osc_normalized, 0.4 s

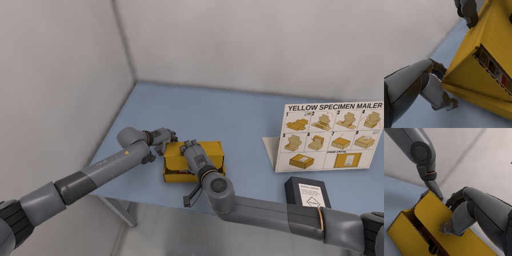R 477 17 929, 50 21 -84, 77 34 54, 41, tips 17 18 124, 26 75 125, 6 75 124, -15 75 121. L 584 110 842, 11 -10 -99, -74 65 -15, 60, tips 16 -9 124, 27 -86 125, 6 -85 125, -16 -85 121. Base. Head 0 50. Camera 127 0 1518, 64 0 -77, 0 -100 0

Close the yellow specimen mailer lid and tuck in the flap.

[0.002, -0.001, -0.010, 0.000, 0.000, 0.000, 0.22, -0.003, 0.009, 0.001, 0.000, 0.000, 0.000, 0.000, 0.000, 0.000, 0.000, 0.000, 0.000, 0.000, 0.000, 0.000, 0.000, 0.000, 0.000, -0.25, 0.000, 0.000, 0.000, 0.002, 0.009, 0.000, 0.000, 0.000, 0.000, 0.000, 0.000, 0.000, 0.000, 0.000, 0.000, 0.000, 0.000]
